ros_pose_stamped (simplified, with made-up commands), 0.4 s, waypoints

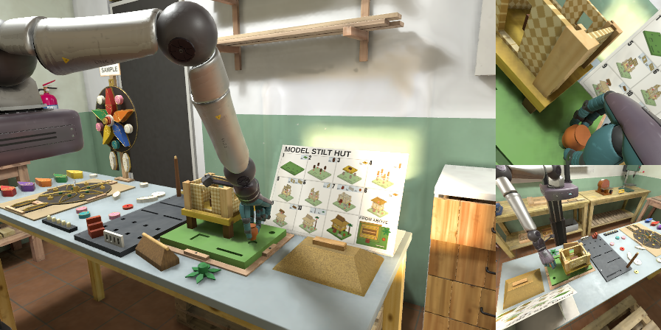R 512 -230 47, -1 0 -100, 97 24 -1, 29, tips 15 23 124, 24 67 126, 6 67 125, -10 41 56, -22 41 51. Base. Camera -244 -718 455, 81 53 -23, 54 -84 -4
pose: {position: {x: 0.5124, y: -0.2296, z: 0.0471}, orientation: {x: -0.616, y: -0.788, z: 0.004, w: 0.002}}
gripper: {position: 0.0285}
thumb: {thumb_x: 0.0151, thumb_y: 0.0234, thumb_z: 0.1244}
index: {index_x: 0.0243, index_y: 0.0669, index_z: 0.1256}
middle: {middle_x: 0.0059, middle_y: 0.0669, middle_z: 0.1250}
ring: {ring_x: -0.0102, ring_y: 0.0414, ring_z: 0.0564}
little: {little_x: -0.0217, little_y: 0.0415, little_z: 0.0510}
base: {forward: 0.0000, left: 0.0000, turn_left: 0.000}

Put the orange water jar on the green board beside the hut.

pose: {position: {x: 0.5156, y: -0.2291, z: 0.0440}, orientation: {x: -0.616, y: -0.787, z: 0.003, w: 0.000}}
gripper: {position: 0.0139}
thumb: {thumb_x: 0.0167, thumb_y: 0.0377, thumb_z: 0.1216}
index: {index_x: 0.0223, index_y: 0.0580, index_z: 0.1236}
middle: {middle_x: 0.0055, middle_y: 0.0608, middle_z: 0.1231}
ring: {ring_x: -0.0101, ring_y: 0.0433, ring_z: 0.0555}
little: {little_x: -0.0211, little_y: 0.0407, little_z: 0.0517}
base: {forward: -0.0001, left: 0.0000, turn_left: 0.000}
